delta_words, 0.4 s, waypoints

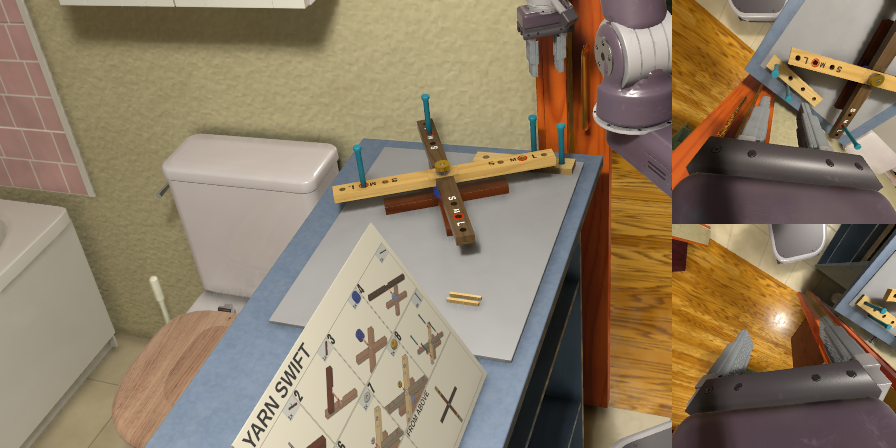R 590 767 1627, 0 100 0, -96 0 -30, 94. L 271 839 1640, -1 100 1, -99 -1 -12, 39. Base. Camera 1078, -9 57 82, 99 16 0

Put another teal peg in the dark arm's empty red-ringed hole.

R right 0 tipaway 0 L right 22 down 67 near 9 tipaway 0 B500500500
